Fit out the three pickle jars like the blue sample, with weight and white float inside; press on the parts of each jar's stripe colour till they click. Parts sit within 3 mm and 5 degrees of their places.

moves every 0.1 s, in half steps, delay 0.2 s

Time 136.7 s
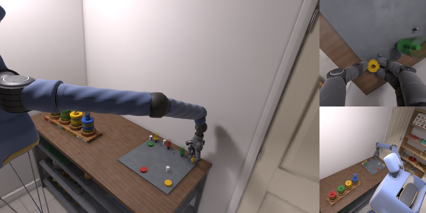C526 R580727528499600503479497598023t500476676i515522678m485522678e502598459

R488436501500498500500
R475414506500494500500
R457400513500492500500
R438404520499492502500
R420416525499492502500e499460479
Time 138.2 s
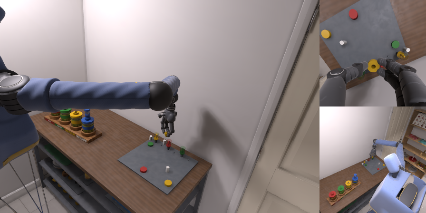C526 R524687546500600502459498591023t500476676i515522678m485522678e502576441

R386478537499486502500e498484532
R386478537499486502500e498488539
R386478537499488502500e498488539
R386478537501488503500e495482544
R386476537501486503500e491462549
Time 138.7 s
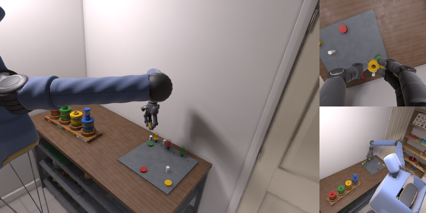C526 R492681557500600502448498585023t500476676i515522678m485522678e501571449

R386476535499486502500e488460558
R386476535499486502500e488468558
R386478535499486502500e488482563
R388478536499486502500e488486565
R388478536501486503500e484486568
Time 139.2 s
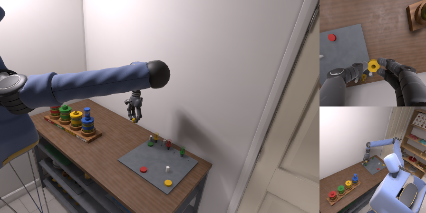C526 R463676566499600502437498578023t500476676i515522678m485522678e498561464

R388478536501486503500e481484569
R386476535501486503500e475478572
R386476537499486502500
R386476537499486502500e465466581
R387478538500488500500e456448581
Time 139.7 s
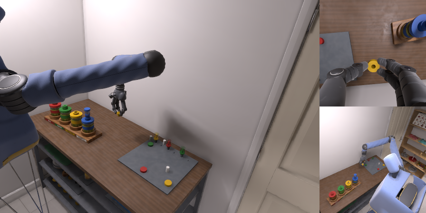C526 R438671574499600501429498570023t500476676i515522678m485522678e491555484

R388478536502488501500e452454579
R387478534501488503500e456472576
R389478534501488503500e455484578
R389482534499488502500e451488581
R386486535500488500500e446492583
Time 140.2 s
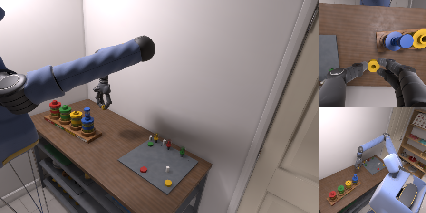C526 R409666584498600501421498562023t500476676i515522678m485522678e478544506

R386488537500490500500e444494582
R386490537502490501500e441496580
R386496535501490503500e437500579
R387506534501490503500e435506578
R391518535500492500500e431516582
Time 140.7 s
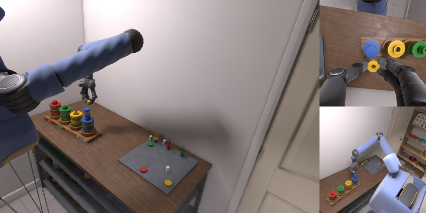C526 R377664594498600501415498553023t500476676i515522678m485522678e461541529

R401540533500492500500e436534581
R413562526502492501500e445546571
R441574517502494501500e464552554
R468572507502496501500e480552537
R488554503
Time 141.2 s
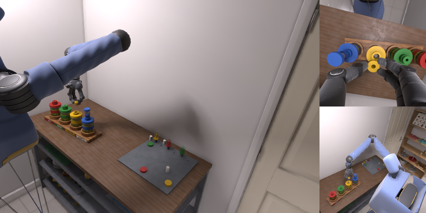C526 R357676601498600500412498548023t500476676i515522678m485522678e444549549

R496532498
R497516496
R496506498
hold
hold
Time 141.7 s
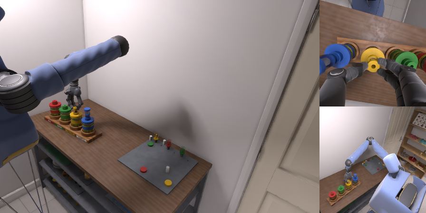C526 R355685601498600501412497547023t500476676i515522678m485522678e443555552

R498498499
hold
hold
hold
hold
R498500499
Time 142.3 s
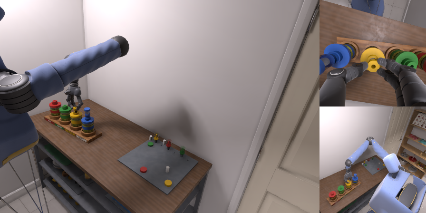C526 R355685601498600501412497547023t500476676i515522678m485522678e443555552

hold
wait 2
R496504498
R496510500
R496518500
R496522498t500508498i500493498m500493498
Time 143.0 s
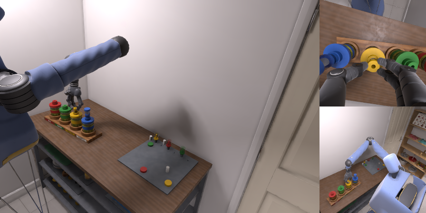C526 R355687601498600501412497547023t500476676i515522678m485522678e444556552

R496518498t500503499i500498499m500497499
R498508499t500499500i500501500m500501500
R498502499t500498500i500502500m500502500
Rt500497500i500503500m500503500
R496500498t500496500i500504500m500504500
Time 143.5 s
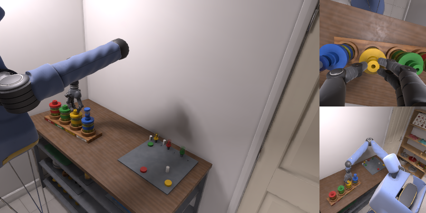C526 R355691601498600501412497547027t500474676i515523678m485524678e443559553

hold
R498490499i500503500m500504500
R498480499t500504500i500496500m500495500
R501474498t500512500i500489500m500488500
R503476499i500489500m500488500e507484490
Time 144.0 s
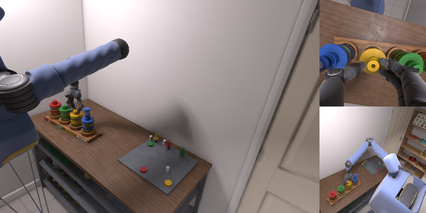C526 R355689601498600501412497547030t500473676i515525678m485525678e444558552

Rt500508500i500494500m500497500e503490495
Rt500503499i500497499m500496499
R496500498t500503500i500497500m500496500
R496500498t500502499i500498499m500497499
R496504498t500507498i500495499m500495498
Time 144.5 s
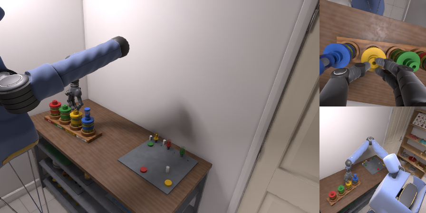C526 R356687601498600501412497547010t500483676i515516677m485516678e444556551

R498508499t500501500i500500501m500499500
R498510499t500503499i500498499m500497499
R496512498t500498502i500500501m500501501
R496516498t500502500i500498500m500499500
R499520497t500506498i500496499m500496499
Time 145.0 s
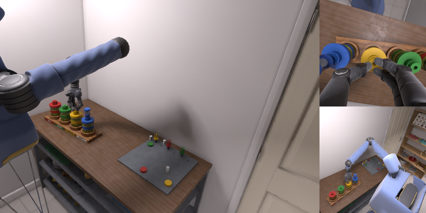C526 R356688601497600501412497547002t500487675i515512676m485511676e444557552

R499526497t500511495i500493498m500494498
R500530496
R500530496
hold
R499530497
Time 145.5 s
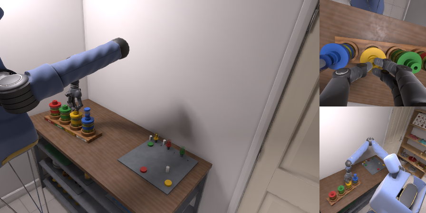C526 R356689601497600502412497547000t500488675i515512675m485507675e444558552

hold
R499524497t500508497
R497500496t500501499i500499501m500507502
R499470497t500487501i500512502m500519503e502476490
R508434497t500478502i500520502m500526503e508454477
R521408492t500479502i500520502m500521502e520438461
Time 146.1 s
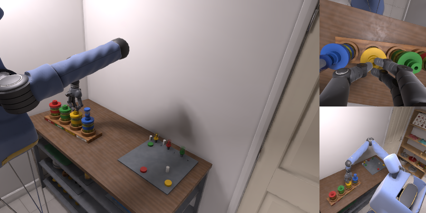C526 R356689601497600501412497547000t500488674i515512676m485509675e444557551

R548410483e541442444
R576426478e557454429
R597450477e569474422
R608474477m500501500e569490422
R610492476e569500422
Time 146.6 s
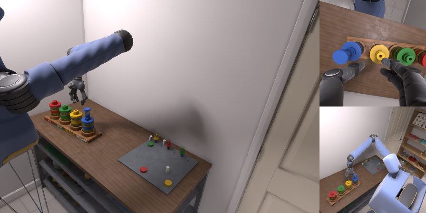C526 R372668597498600502412497547045t500465676i515533678m485533678e456544536

R609502474e566508425
R608512473e563514426
R609516474e558518428
R609522474e555522429
R609522474e551522429
